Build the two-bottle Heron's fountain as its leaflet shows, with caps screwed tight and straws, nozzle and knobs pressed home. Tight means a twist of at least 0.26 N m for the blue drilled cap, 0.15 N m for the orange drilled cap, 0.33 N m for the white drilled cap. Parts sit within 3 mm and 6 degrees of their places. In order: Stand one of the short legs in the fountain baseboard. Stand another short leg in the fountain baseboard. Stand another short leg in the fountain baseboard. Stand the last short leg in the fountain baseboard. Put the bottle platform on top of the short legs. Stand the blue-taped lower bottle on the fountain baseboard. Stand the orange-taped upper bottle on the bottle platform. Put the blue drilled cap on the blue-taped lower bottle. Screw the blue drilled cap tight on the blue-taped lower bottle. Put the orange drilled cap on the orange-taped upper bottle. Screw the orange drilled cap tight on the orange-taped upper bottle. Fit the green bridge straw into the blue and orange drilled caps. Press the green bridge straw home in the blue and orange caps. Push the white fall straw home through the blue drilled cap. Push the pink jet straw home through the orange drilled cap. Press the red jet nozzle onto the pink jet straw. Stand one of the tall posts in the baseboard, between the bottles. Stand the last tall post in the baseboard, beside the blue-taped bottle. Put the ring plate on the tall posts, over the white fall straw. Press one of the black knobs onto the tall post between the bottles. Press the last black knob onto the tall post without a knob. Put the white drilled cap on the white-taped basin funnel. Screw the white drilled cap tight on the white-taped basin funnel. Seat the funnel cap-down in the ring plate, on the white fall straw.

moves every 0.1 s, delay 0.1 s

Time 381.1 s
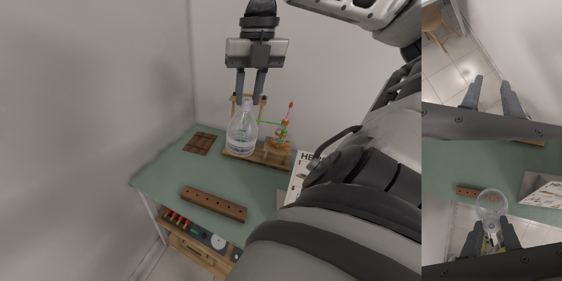C537 R523537336500600500600500503029e588502315 L376551173455588486470500595032e438518121 E455537

B500500491
B500500493
B500500495
hold
B500500499
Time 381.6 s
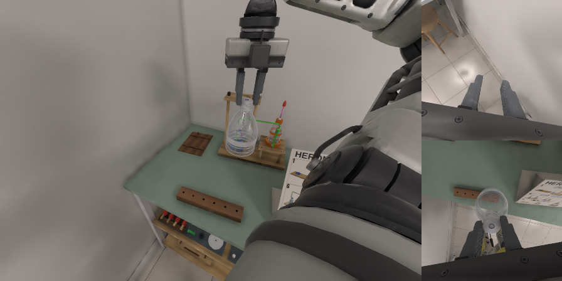C537 R523537336500600500600500503029e589502314 L376551173455588486470500595032e438518121 E455537

B500500497
B500500494
B500500491
B500500488
B500500487
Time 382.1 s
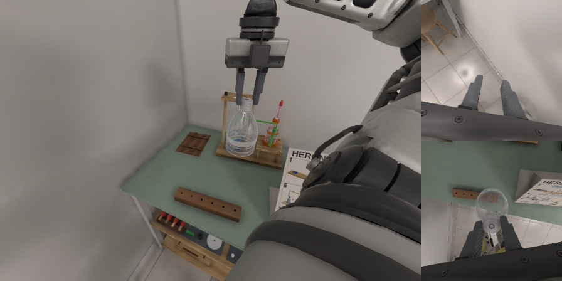C537 R523537336500600500600500503029e588502315 L376551173455588486470500595032e438518121 E455537

B500500486
B500500485
B500500483
B500500483
B500500484
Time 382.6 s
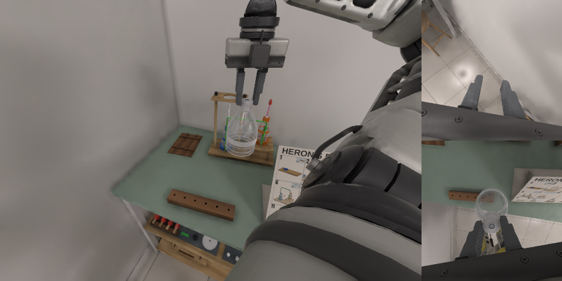C537 R523537336500600500600500503029e588502315 L376551173455588486470500595032e439518120 E455537

B500500485
B500500486
B500500487
B500500488
B500500491
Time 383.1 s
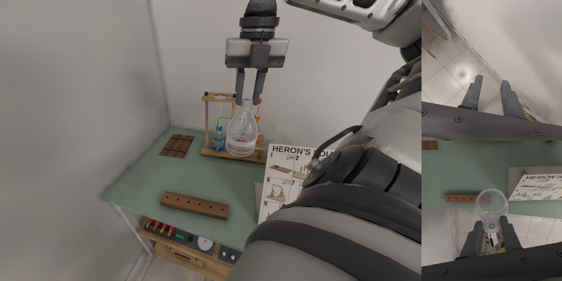C537 R523537336500600500600500503029e588502315 L376551173455588486470500595032e438518121 E455537

B500500494
B500500496
hold
B500500498
B500500496
